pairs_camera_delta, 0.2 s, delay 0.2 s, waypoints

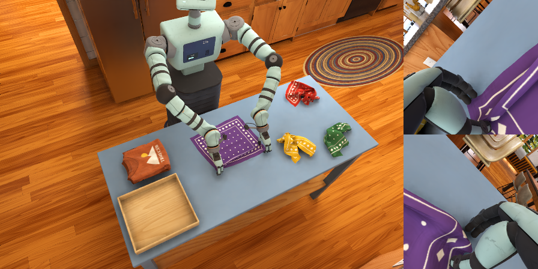R 82 174 1392, -3 57 82, 30 79 -54, 40, tips 12 13 105, 18 66 105, 3 66 105. L 333 73 1473, -2 57 82, -53 -71 47, 36, tips 12 -14 104, 18 -63 105, 4 -63 105. Base. Camera 2098, 3 -57 -82

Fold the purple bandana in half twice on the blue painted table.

R: position x=+0 y=+5 z=-3 rotation rx=-0.5 ry=+0.4 rz=-0.3 grip=+14 thumb thumb_x=+0 thumb_y=-6 thumb_z=+0 index index_x=+0 index_y=+6 index_z=+0 middle middle_x=+0 middle_y=+6 middle_z=+0 | L: position x=+2 y=+3 z=-2 rotation rx=-0.1 ry=+0.1 rz=+0.0 grip=+10 thumb thumb_x=+0 thumb_y=+6 thumb_z=+0 index index_x=+0 index_y=-3 index_z=+0 middle middle_x=+0 middle_y=-5 middle_z=+0 | base forward=+0 left=-1 turn_left=+0.0
